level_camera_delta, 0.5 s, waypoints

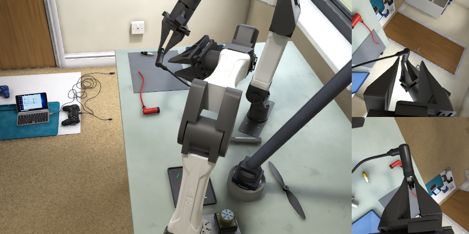R -4 624 939, -47 84 -26, -88 -46 9, 14. L 32 603 831, -76 31 58, -37 -93 1, 42. Camera 855, 4 69 73, 100 -6 0

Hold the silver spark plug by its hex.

R502498488502493504490 L510495530
